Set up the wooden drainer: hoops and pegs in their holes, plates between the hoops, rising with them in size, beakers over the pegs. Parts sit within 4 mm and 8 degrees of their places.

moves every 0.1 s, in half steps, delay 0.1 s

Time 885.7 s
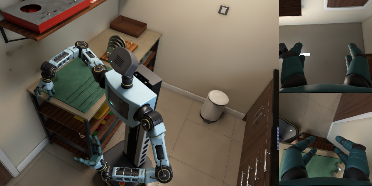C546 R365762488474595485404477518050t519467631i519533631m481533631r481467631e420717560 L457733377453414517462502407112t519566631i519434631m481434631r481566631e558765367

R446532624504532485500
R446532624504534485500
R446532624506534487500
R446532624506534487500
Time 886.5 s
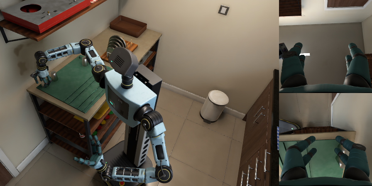C546 R348773528487599494414491550050t519467631i519533631m481533631r481467631e425716563 L457733377453414517462502407112t519566631i519434631m481434631r481566631e558765367

R446532621506532487500
R446532621506532487500
R446532621506532487500
R447534617504532488500
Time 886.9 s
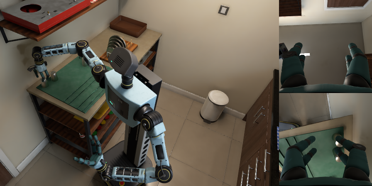C546 R339779548495600498424498565050t519467631i519533631m481533631r481467631e418718558 L457733377453414517462502407112t519566631i519434631m481434631r481566631e558765367

R459542593505526491500
R471550564505518494500
R485552534503510497500
R496544515
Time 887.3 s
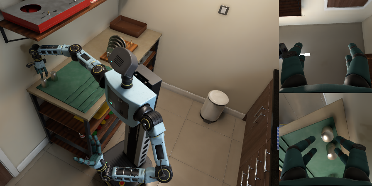C546 R333788562500600499433501574050t519467631i519533631m481533631r481467631e409722550 L457733377453414517462502407112t519566631i519434631m481434631r481566631e558765367

R500528503
R501514498502500501500
hold
R503500500
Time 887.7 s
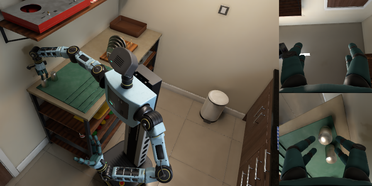C546 R333791562500600500433500574050t519467631i519533631m481533631r481467631e408723549 L457733377453414517462502407112t519566631i519434631m481434631r481566631e558765367

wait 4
R503498497
hold
hold
hold
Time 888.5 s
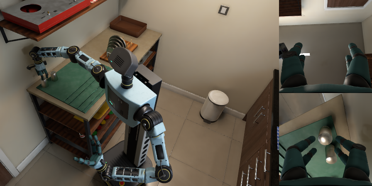C546 R333791562500600500433500574050t519467631i519533631m481533631r481467631e408723549 L457733377453414517462502407112t519566631i519434631m481434631r481566631e558765367

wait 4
R501516498
R500536497
R500548497
R500548497
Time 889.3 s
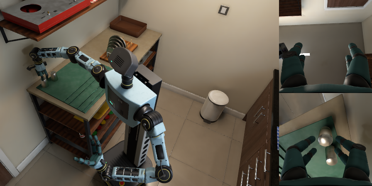C546 R332795561500600500433500574050t519467631i519533631m481533631r481467631e406724548 L457733377453414517462502407112t519566631i519434631m481434631r481566631e558765367

R503540500
R503532500
R503520500
hold
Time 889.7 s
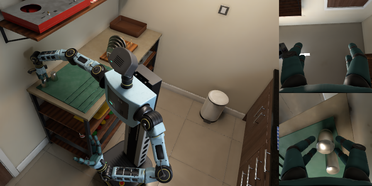C546 R332801561500600500433500574050t519467631i519533631m481533631r481467631e405727546 L457733377453414517462502407112t519566631i519434631m481434631r481566631e558765367

hold
hold
hold
Rt500505500i500495500m500495500r500505500
hold
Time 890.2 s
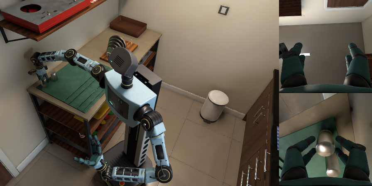C546 R332802561500600500433500574048t519468631i519532631m481532631r481468631e405727546 L457733377453414517462502407112t519566631i519434631m481434631r481566631e558765367

Rt500505500i500495500m500495500
Rt500505500i500495500m500495500r500504500
Rt500505500i500495500m500495500r500504500
Rt500505500i500495500m500494500r500504500
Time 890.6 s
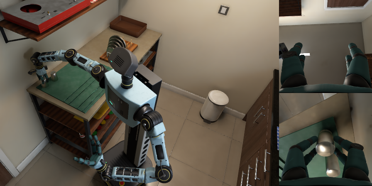C546 R332802561500600500433500574034t519476631i519525631m481525631r481474631e405727546 L457733377453414517462502407112t519566631i519434631m481434631r481566631e558765367

Rt500505500i500495500m500494500r500504500
Rt500499500i500498500m500500499r500504500
Rt500501500i500499500m500498499r500500501
Rt500505499i500493498m500491498r500505499
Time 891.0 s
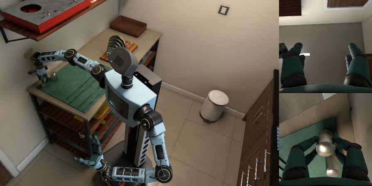C546 R332802561500600500433500574032t519476631i519524631m481525631r481476631e405727546 L457733377453414517462502407112t519566631i519434631m481434631r481566631e558765367

Rt500510497i500487496m500485496r500512497
Rt500512496i500483494m500482494r500517494
Ri500484495r500516495
hold
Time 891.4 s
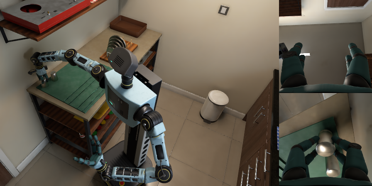C546 R332802561500600500433500574028t519478631i519522631m481522631r481477631e405727546 L457733377453414517462502407112t519566631i519434631m481434631r481566631e558765367

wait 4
R503496500
R503492500
R503484500
R504474501
R504460501
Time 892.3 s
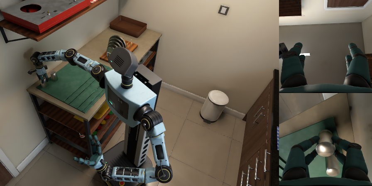C546 R332800561500600500433500574028t519478631i519522631m481522631r481477631e405726546 L457733377453414517462502407112t519566631i519434631m481434631r481566631e558765367

R504442501
R503422500
R503402500
R503396500
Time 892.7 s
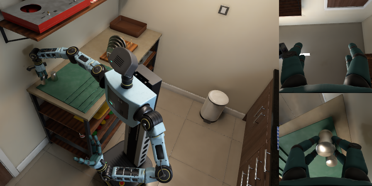C546 R332789561500600500433500574028t519478631i519522631m481522631r481477631e407723549 L457733377453414517462502407112t519566631i519434631m481434631r481566631e558765367

R503406500
R504430501
R504460501
R503482500
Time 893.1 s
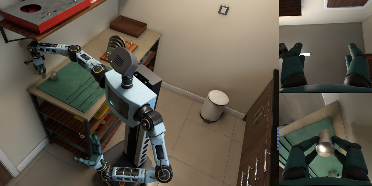C546 R332776561500600500433500574028t519478631i519522631m481522631r481477631e408721550 L457733377453414517462502407112t519566631i519434631m481434631r481566631e558765367

hold
R504496498
hold
hold
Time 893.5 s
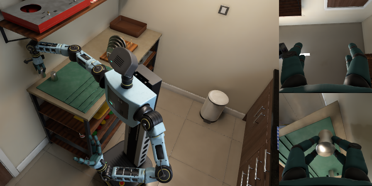C546 R332776561500600500433500574028t519478631i519522631m481522631r481477631e408721550 L457733377453414517462502407112t519566631i519434631m481434631r481566631e558765367

hold
R515496469
R528492433
R543490399e537490537
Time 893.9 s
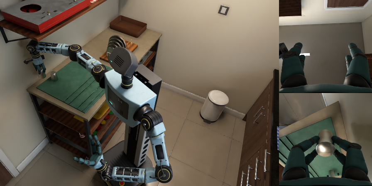C546 R334775555500600500433500574028t519478631i519522631m481522631r481477631e411720552 L457733377453414517462502407112t519566631i519434631m481434631r481566631e558765367

R554488379e533492532
R557488369e525496523
R560488366e519496515
R559488363e506500505
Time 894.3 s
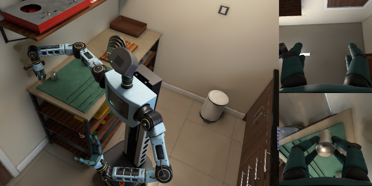C546 R343774534499600501433499574028t519478631i519522631m481522631r481477631e416719557 L457733377453414517462502407112t519566631i519434631m481434631r481566631e558765367

R559488363
R559486363
R559486363
R559486363
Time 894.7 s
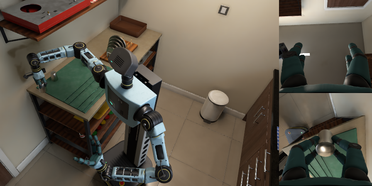C546 R351772511499600501433499574028t519478631i519522631m481522631r481477631e415719556 L457733377453414517462502407112t519566631i519434631m481434631r481566631e558766367

R559486363
R559488363
R559488363
R558488364i501485495m501484495r501515495
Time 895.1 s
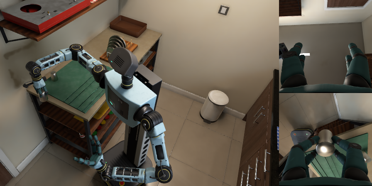C546 R360770489500600501433499574028t519478631i519522631m481522631r481477631e408721550 L457733377453414517462502407112t519566631i519434631m481434631r481566631e558766367

R558486364
R558486364e443512421
R558488364e445508412
R558488364
